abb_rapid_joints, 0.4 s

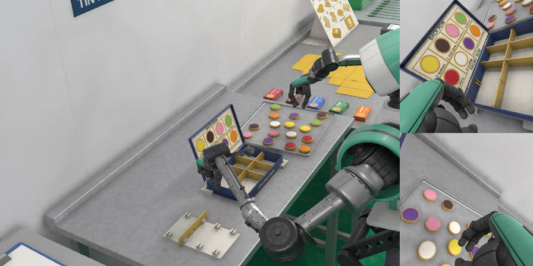R joints 67 86 -57 123 -116 66 -134, 477 -339 131, 0 0 -100, 99 -10 0, 16, tips 15 31 125, 24 63 125, 6 62 125, -10 40 66, -22 39 59. L joints 49 53 -38 104 75 -66 -12, 537 184 86, 6 -6 -100, -68 72 -8, 14, tips 15 -32 124, 24 -62 125, 7 -62 126, -10 -41 66, -22 -39 60. Torso joints 254. Base. Camera -230 1365 1089, 49 -71 -50, -84 -53 -7
T_ROB_R: MoveAbsJ [66.8,86.5,-57.2,122.9,-115.9,66.3,-133.6], vmax, fine, tool0;
T_ROB_R: g_MoveTo 16.5;
T_ROB_R: Set_thumb [15.4,31.0,124.6];
T_ROB_R: Set_index [23.7,62.6,125.4];
T_ROB_R: Set_middle [6.4,62.5,125.1];
T_ROB_R: Set_ring [-9.9,40.2,66.1];
T_ROB_R: Set_little [-21.7,38.9,59.5];
T_ROB_L: MoveAbsJ [49.4,52.9,-37.6,104.2,74.9,-65.7,-12.1], vmax, fine, tool0;
T_ROB_L: g_MoveTo 14.3;
T_ROB_L: Set_thumb [15.1,-32.3,124.3];
T_ROB_L: Set_index [24.1,-61.6,125.5];
T_ROB_L: Set_middle [6.6,-61.6,125.8];
T_ROB_L: Set_ring [-9.7,-40.6,65.7];
T_ROB_L: Set_little [-21.6,-39.0,59.7];
Set_torso [253.7];
Set_base [0.0,0.0,0.0];

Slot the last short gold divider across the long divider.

T_ROB_R: MoveAbsJ [66.8,86.5,-57.2,122.9,-116.0,66.4,-133.6], vmax, fine, tool0;
T_ROB_R: g_MoveTo 16.9;
T_ROB_R: Set_thumb [15.3,30.5,123.9];
T_ROB_R: Set_ring [-10.0,40.5,65.4];
T_ROB_R: Set_little [-21.5,38.9,59.5];
T_ROB_L: MoveAbsJ [42.2,63.5,-32.8,109.2,69.0,-60.3,3.7], vmax, fine, tool0;
T_ROB_L: g_MoveTo 14.6;
T_ROB_L: Set_thumb [15.1,-31.8,124.3];
T_ROB_L: Set_middle [6.6,-61.5,125.7];
T_ROB_L: Set_ring [-9.8,-40.6,65.3];
T_ROB_L: Set_little [-21.4,-39.0,59.8];
Set_base [0.0,0.2,0.0];
